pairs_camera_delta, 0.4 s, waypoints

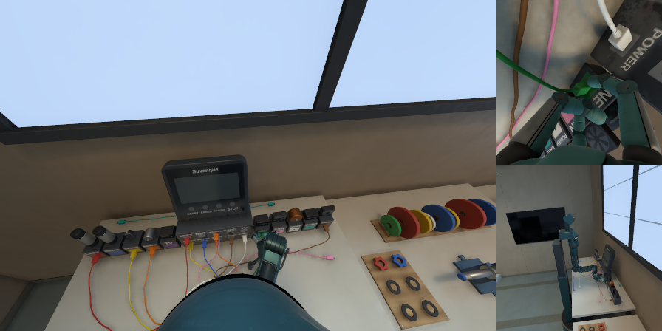R 71 332 756, -9 3 100, -10 -100 2, 34, tips 0 30 106, 21 12 150, -19 11 150. Base. Head -8 45. Camera 805, 0 -70 -71

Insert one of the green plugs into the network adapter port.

position x=+0 y=+0 z=+1 rotation rx=-0.1 ry=+0.0 rz=+0.0 grip=+7 thumb thumb_x=+0 thumb_y=+0 thumb_z=+0 index index_x=+6 index_y=+4 index_z=+2 middle middle_x=-7 middle_y=+4 middle_z=+3 | base forward=+0 left=+0 turn_left=+0.0
